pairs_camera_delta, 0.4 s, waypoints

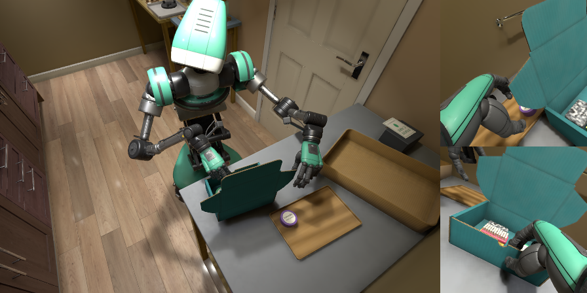R 26 117 945, 42 71 57, 36 45 -82, 7, tips 15 33 124, 24 54 126, 6 55 125, -10 40 65, -22 39 59. L 268 114 835, -28 85 45, 3 -46 89, 50, tips 15 -14 124, 24 -79 125, 7 -79 126, -10 -40 66, -21 -39 59. Base. Camera 1693, -2 -65 -76

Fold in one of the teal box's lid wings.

R: position x=+2 y=+16 z=+11 rotation rx=+0.2 ry=+0.2 rz=+0.0 grip=-7 thumb thumb_x=+2 thumb_y=+20 thumb_z=-7 index index_x=-2 index_y=-11 index_z=-4 middle middle_x=-1 middle_y=-10 middle_z=-4 ring ring_x=+0 ring_y=+0 ring_z=-2 little little_x=+1 little_y=+1 little_z=-2 | L: position x=-21 y=-27 z=+22 rotation rx=+0.4 ry=-2.5 rz=+0.2 grip=-1 thumb thumb_x=+0 thumb_y=+0 thumb_z=+0 index index_x=+0 index_y=+0 index_z=+0 ring ring_x=+0 ring_y=-1 ring_z=-1 little little_x=-1 little_y=+0 little_z=-1 | base forward=+0 left=+0 turn_left=+0.0
